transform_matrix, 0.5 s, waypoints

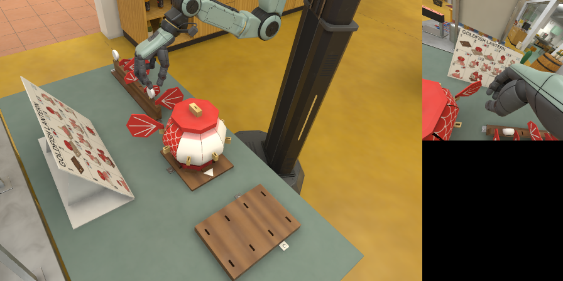R 541 238 1003, -2 20 -98, 97 22 3, 13, tips 19 40 149, 31 73 150, 8 72 150, -13 48 80. Base. Camera 488 1043 1584, -13 -67 -73, -99 12 6
matrix: -0.225 0.974 -0.019 0.541 0.954 0.224 0.199 0.238 0.198 0.027 -0.980 1.003; gripper: 0.013; thumb: 0.019 0.040 0.149; index: 0.031 0.073 0.150; middle: 0.008 0.072 0.150; ring: -0.013 0.048 0.080
base: 0.000 0.000 0.000

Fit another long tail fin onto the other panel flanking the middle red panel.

matrix: 0.294 0.954 0.064 0.522 0.948 -0.299 0.109 0.178 0.124 0.029 -0.992 0.985
